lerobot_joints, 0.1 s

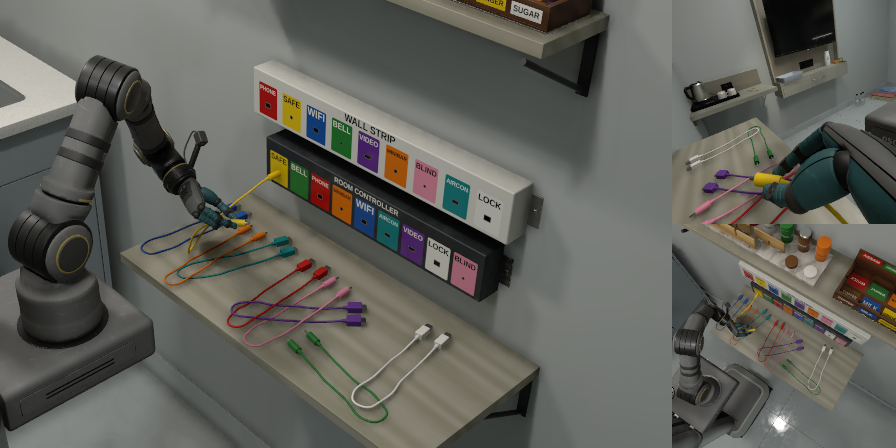R joints -9 31 22 114 120 -93 43, 413 -19 141, 56 -65 -52, -76 -65 -1, 2, tips 13 29 105, 13 49 106, 5 38 54. Torso joints 575. Base. Camera -531 -1205 1139, 60 58 -55, 71 -70 3
{"j1.pos": -9.0, "j2.pos": 30.9, "j3.pos": 21.8, "j4.pos": 114.4, "j5.pos": 120.3, "j6.pos": -92.9, "j7.pos": 43.4, "grip.pos": 3, "thumb_x.pos": 13.3, "thumb_y.pos": 28.6, "thumb_z.pos": 104.6, "index_x.pos": 13.2, "index_y.pos": 49.4, "index_z.pos": 105.7, "middle_x.pos": 5.5, "middle_y.pos": 37.9, "middle_z.pos": 54.2, "t1.pos": 574.8, "forward.pos": 0.0, "left.pos": 0.0, "turn_left.pos": 0.0}

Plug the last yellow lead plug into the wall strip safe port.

{"j1.pos": -8.4, "j2.pos": 17.8, "j3.pos": 24.6, "j4.pos": 122.4, "j5.pos": 113.0, "j6.pos": -87.0, "j7.pos": 33.0, "grip.pos": 0, "thumb_x.pos": 14.2, "thumb_y.pos": 39.3, "thumb_z.pos": 100.7, "index_x.pos": 15.2, "index_y.pos": 37.4, "index_z.pos": 101.7, "middle_x.pos": 5.5, "middle_y.pos": 37.5, "middle_z.pos": 53.6, "t1.pos": 574.8, "forward.pos": 0.1, "left.pos": 0.0, "turn_left.pos": 0.0}
